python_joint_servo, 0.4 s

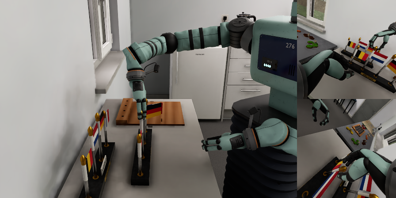R joints 71 52 -58 84 116 -78 -6, 544 -147 202, -6 -12 -99, 34 93 -13, 30, tips 13 18 104, 20 61 105, 5 61 105. L joints 15 40 -50 129 0 -51 137, 389 29 145, 26 -87 -42, -96 -29 0, 13, tips 13 -27 104, 18 -52 105, 4 -52 105. Torso joints 273. Base. Camera 841 601 589, -37 -85 -38, -92 40 -1
right.servo_j([1.235, 0.903, -1.015, 1.469, 2.032, -1.361, -0.104])
right.gripper.move(0.030)
right.move_thumb(0.013, 0.018, 0.104)
right.move_index(0.020, 0.061, 0.105)
right.move_middle(0.005, 0.061, 0.105)
left.servo_j([0.266, 0.700, -0.872, 2.258, -0.008, -0.887, 2.390])
left.gripper.move(0.013)
left.move_thumb(0.013, -0.027, 0.104)
left.move_index(0.018, -0.052, 0.105)
left.move_middle(0.004, -0.052, 0.105)
torso.move(0.273)
base.move(0.000, 0.000, 0.000)

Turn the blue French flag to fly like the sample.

right.servo_j([1.275, 0.986, -0.980, 1.549, 2.073, -1.366, -0.009])
right.gripper.move(0.031)
right.move_thumb(0.013, 0.017, 0.104)
left.servo_j([0.266, 0.699, -0.873, 2.258, -0.008, -0.888, 2.389])
left.move_thumb(0.013, -0.026, 0.105)
